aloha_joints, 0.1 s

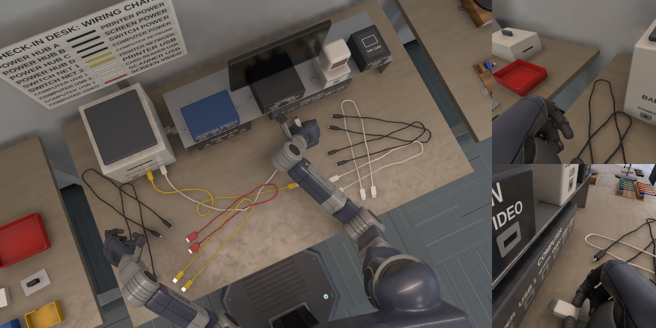R joints 29 28 -52 82 -23 -92 120, 559 -282 776, 47 -2 -88, -4 -100 0, 5, tips 20 32 107, 18 59 109, 6 46 61, -10 44 55, -22 43 50. L joints 2 6 23 120 2 -81 36, 457 331 873, 38 -29 -88, -61 -79 0, 13, tips 17 -27 107, 17 -67 108, 7 -43 74, -10 -40 66, -22 -39 59. Torso joints 538. Base. Camera 302 36 1996, 17 -8 -98, -42 -91 0
[0.040, 0.099, 0.406, 2.103, 0.036, -1.406, 0.635, 0.14, 0.017, -0.027, 0.107, 0.017, -0.067, 0.108, 0.007, -0.043, 0.074, -0.010, -0.040, 0.066, -0.022, -0.039, 0.059, 0.510, 0.488, -0.913, 1.428, -0.396, -1.605, 2.103, 0.05, 0.020, 0.032, 0.107, 0.018, 0.059, 0.109, 0.006, 0.046, 0.061, -0.010, 0.044, 0.055, -0.022, 0.043, 0.050, 0.538, 0.000, 0.000, 0.000]

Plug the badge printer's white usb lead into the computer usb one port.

[0.040, 0.098, 0.407, 2.105, 0.037, -1.406, 0.635, 0.14, 0.017, -0.027, 0.107, 0.017, -0.068, 0.108, 0.007, -0.043, 0.075, -0.010, -0.040, 0.066, -0.022, -0.039, 0.060, 0.492, 0.506, -0.905, 1.390, -0.388, -1.585, 2.118, 0.00, 0.020, 0.051, 0.096, 0.022, 0.041, 0.097, 0.006, 0.045, 0.061, -0.010, 0.044, 0.055, -0.022, 0.043, 0.050, 0.538, 0.000, 0.000, 0.000]
